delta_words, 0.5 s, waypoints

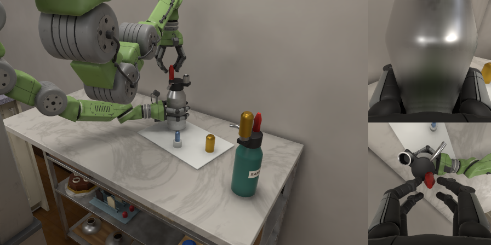R -46 374 1108, 0 100 0, -95 0 -32, 29, tips 19 -22 147, 18 23 147, -18 22 147, -18 -22 146. L 21 546 1091, 98 0 18, 18 0 -98, 30, tips 18 27 144, 18 -19 143, -18 -20 143, -18 19 143. Base. Camera 1556, 1 49 87, 100 -2 0

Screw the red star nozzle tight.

R left 13 up 1 near 17 ccw 68 close 1t500500500i500500500m500500500r500500500 L up 1 tipaway 0 close 15t501471486i498528490m498530489r498473491 B500500500
